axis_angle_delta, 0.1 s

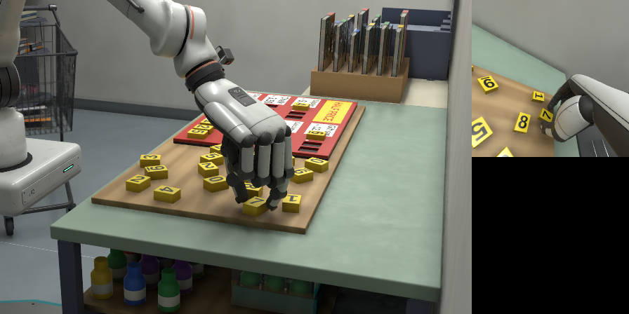R 720 -242 902, 4 -1 -100, 95 -32 4, 18, tips 21 39 176, 22 95 178, 9 61 105, -14 57 94, -30 55 84. Base. Camera 949 -1244 1319, -24 91 -33, 96 26 2

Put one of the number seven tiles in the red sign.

position: 0.0 0.0 -0.4; rotation: -0.61 -0.79 -0.02 0.1; gripper: 1.3; thumb: 0.0 0.4 0.0; index: 0.0 -0.4 -0.1; middle: 0.0 0.1 0.1; ring: 0.0 0.0 0.1; little: 0.0 0.0 0.0
base: 0.0 0.0 0.0
